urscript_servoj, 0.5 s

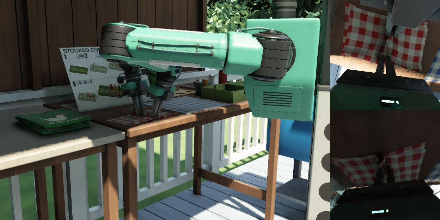R joints 90 23 -97 85 -75 86 -102, 590 -59 821, -25 8 -97, -30 -95 0, 10. L joints 96 18 -104 114 -110 73 -96, 513 -28 824, 32 -10 -94, -29 -96 0, 7. Torso joints 514. Base. Camera -21 1263 1142, 35 -91 -21, -93 -36 0
servoj([1.5695, 0.4043, -1.6935, 1.4831, -1.3064, 1.4990, -1.7859]) # right
rq_move(233) # right
servoj([1.6752, 0.3058, -1.8192, 1.9864, -1.9243, 1.2823, -1.6794]) # left
rq_move(239) # left
set_torso([0.514])
set_base([0.000, 0.000, 0.0000])

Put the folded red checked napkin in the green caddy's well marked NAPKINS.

servoj([1.6276, 0.4067, -1.6519, 1.4888, -1.2600, 1.5661, -1.7698]) # right
rq_move(241) # right
servoj([1.7418, 0.3189, -1.7541, 1.9969, -1.8260, 1.3277, -1.7128]) # left
rq_move(255) # left
